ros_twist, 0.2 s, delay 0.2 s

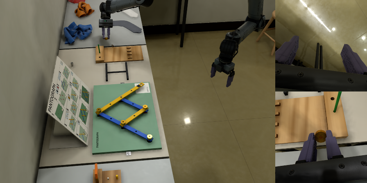R 382 -553 81, 45 57 -69, 84 -54 10, 24. L 242 308 168, 0 0 -100, 0 100 0, 94. Base. Camera 1389 968 1220, -48 -56 -67, -76 65 0

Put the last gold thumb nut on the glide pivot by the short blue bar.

right_twist: {linear: {x: 0.205, y: 0.184, z: 0.038}, angular: {x: -0.39, y: -0.30, z: 0.45}}
right_gripper: {position: 0.000}
left_twist: {linear: {x: 0.000, y: 0.000, z: 0.000}, angular: {x: 0.00, y: 0.00, z: 0.00}}
left_gripper: {position: 0.094}
cmd_vel: {linear: {x: 0.000, y: 0.000}, angular: {z: 0.00}}
